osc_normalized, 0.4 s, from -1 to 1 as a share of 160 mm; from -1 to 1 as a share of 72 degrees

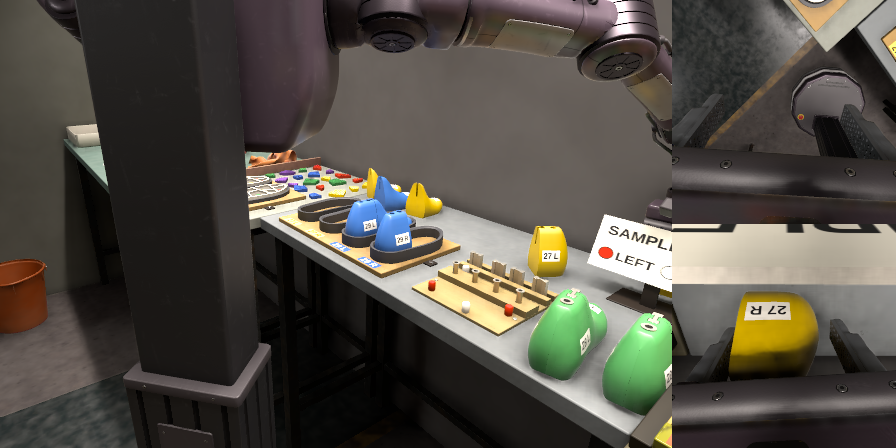R 333 -736 48, 4 -3 -100, 58 82 0, 84. L 482 356 330, 0 0 -100, 0 -100 0, 110. Base. Camera -569 -302 430, 91 22 -35, 23 -97 0

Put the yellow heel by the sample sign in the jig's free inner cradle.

[-0.004, 0.000, -0.035, 0.000, 0.000, 0.000, 0.20, 0.000, 0.000, 0.000, 0.000, 0.000, 0.000, -1.00, 0.000, 0.000, 0.000]
